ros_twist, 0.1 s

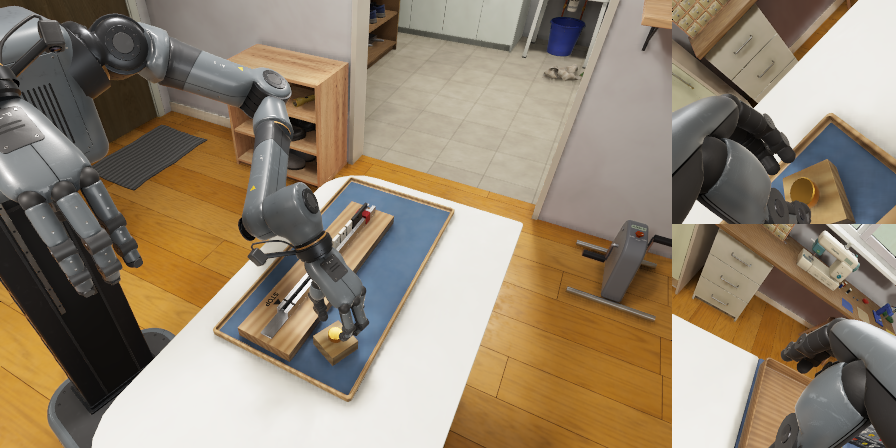R 503 -51 1236, 0 0 -100, 100 0 0, 96, tips 17 -13 122, 29 106 123, 6 107 125, -18 107 121. L 582 232 879, -1 0 -100, -100 -1 1, 37, tips 17 -20 124, 26 -73 125, 6 -73 124, -13 -40 67. Base. Camera 908 -149 1541, -49 58 -65, 76 65 0

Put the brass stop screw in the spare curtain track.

right_twist: {linear: {x: 0.000, y: 0.000, z: 0.000}, angular: {x: 0.00, y: 0.00, z: 0.00}}
right_gripper: {position: 0.096}
right_thumb: {thumb_x: 0.000, thumb_y: 0.000, thumb_z: 0.000}
right_index: {index_x: 0.000, index_y: 0.000, index_z: 0.000}
right_middle: {middle_x: 0.000, middle_y: 0.000, middle_z: 0.000}
right_ring: {ring_x: 0.000, ring_y: 0.000, ring_z: 0.000}
left_twist: {linear: {x: -0.008, y: 0.008, z: -0.074}, angular: {x: 0.00, y: 0.01, z: -0.09}}
left_gripper: {position: 0.037}
left_thumb: {thumb_x: 0.000, thumb_y: 0.000, thumb_z: 0.000}
left_index: {index_x: 0.000, index_y: 0.000, index_z: 0.000}
left_middle: {middle_x: 0.000, middle_y: 0.000, middle_z: 0.000}
left_ring: {ring_x: 0.000, ring_y: 0.000, ring_z: 0.000}
cmd_vel: {linear: {x: 0.000, y: 0.000}, angular: {z: 0.00}}
